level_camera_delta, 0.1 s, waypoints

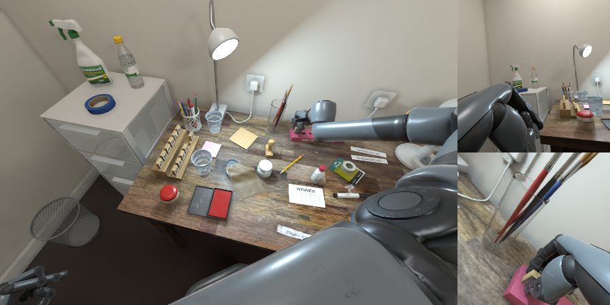R 311 587 591, 4 100 3, 5 -4 100, 7, tips 17 36 123, 25 59 124, 6 59 124, -14 42 56. L -386 502 34, 43 64 63, 32 55 -77, 0, tips 24 -44 81, 23 -47 124, 6 -44 75, -13 -40 67. Base. Head -22 52. Camera 637, 0 79 62, 100 0 0

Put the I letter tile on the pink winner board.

R500501500501500501493t500502500i500499499m500499499r500500500 L500500500500502500500t500500499i500500500m500500500r500500500 B501500500 E501500
